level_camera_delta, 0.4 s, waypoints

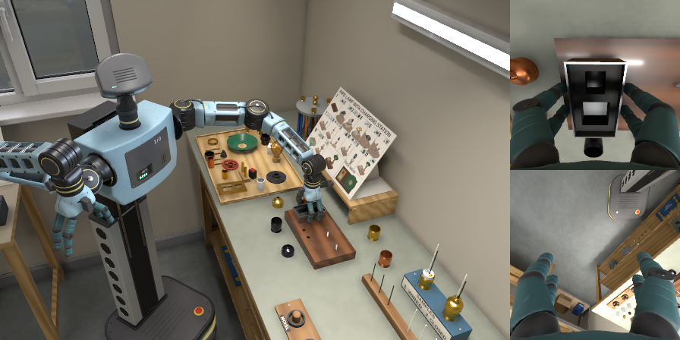R -417 751 760, 0 100 0, 52 0 86, 112, tips 19 -66 131, 19 66 131, -19 66 131, -19 -66 131. L 213 1118 1243, 0 100 0, 33 0 -95, 74, tips 19 45 130, 19 -45 131, -19 -45 131, -19 45 131. Base. Camera 1175, 0 59 80, 100 0 0

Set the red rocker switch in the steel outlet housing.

R500500500 L500458500500500500499t500501500i500500500m500500500 B500500500
